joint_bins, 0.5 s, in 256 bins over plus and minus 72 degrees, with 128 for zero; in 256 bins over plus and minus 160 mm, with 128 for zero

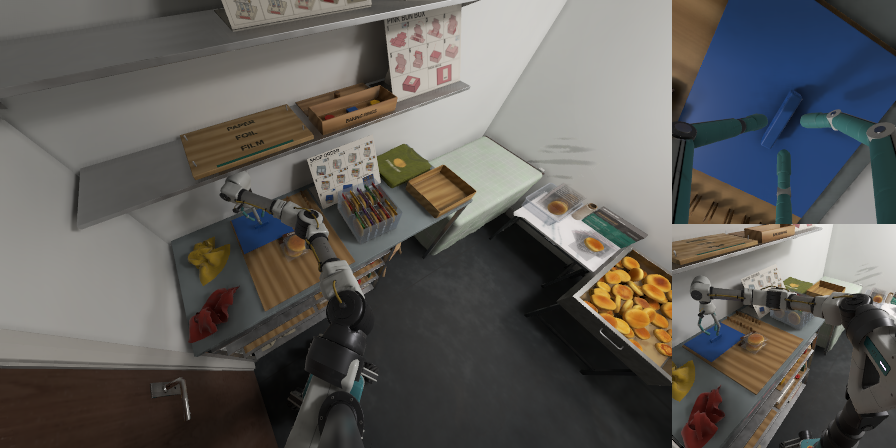R joints 68 48 -52 58 66 -98 41, 649 -550 76, 0 0 -100, 79 -61 0, 40, tips 0 -27 200, 23 13 199, -23 13 200. Torso joints 391. Base. Head -68 56. Camera 20 -76 1054, 20 -51 -84, -93 -37 0

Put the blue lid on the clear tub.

125 127 125 125 129 135 127 59 128 128 128 128 128 128 128 128 128 127 128 128 128 128 128
